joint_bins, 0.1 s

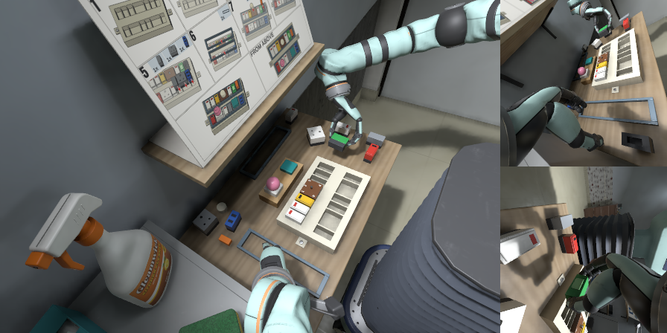R joints 51 40 -56 71 147 -110 -123, 418 -129 78, 3 61 -79, -100 5 0, 40, tips 13 12 104, 18 64 105, 3 64 105. L joints 53 92 -84 123 70 -20 17, 373 294 121, 0 -1 -100, -71 71 0, 54, tips 13 -6 104, 18 -73 105, 3 -73 105. Torso joints 290. Base. Camera 269 408 671, 43 -44 -79, -82 -56 -14

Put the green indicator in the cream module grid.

125 133 129 141 115 148 146 79 128 128 128 128 128 128 128 128 128 128 128 128 128 128 128 128 172 128 128 128 128 128 128 128 128 128 128 128 128 128
